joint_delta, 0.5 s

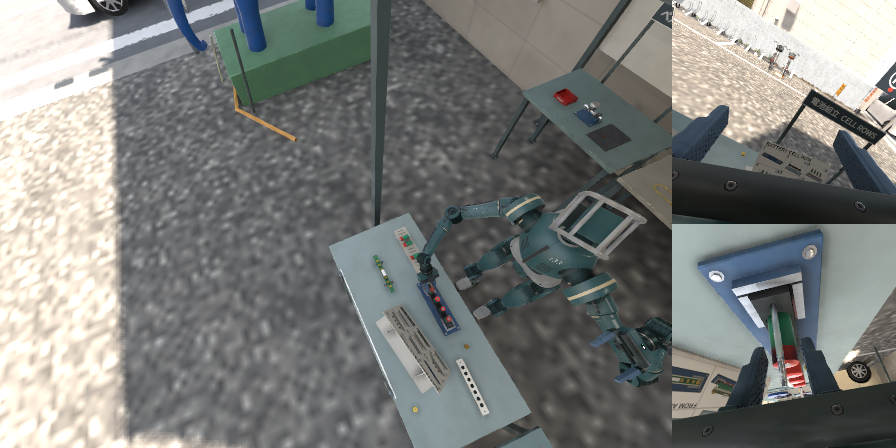R joints 57 32 -72 66 104 -60 -72, 539 -97 71, 0 65 -76, -100 0 0, 36. L joints 33 77 47 134 76 -93 -130, 316 400 646, 99 8 -7, 9 -96 28, 110. Torso joints 465. Base. Camera 1011 118 1743, -7 -45 -89, -92 37 -12

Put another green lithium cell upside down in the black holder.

R544540495580460467528500 B500500500
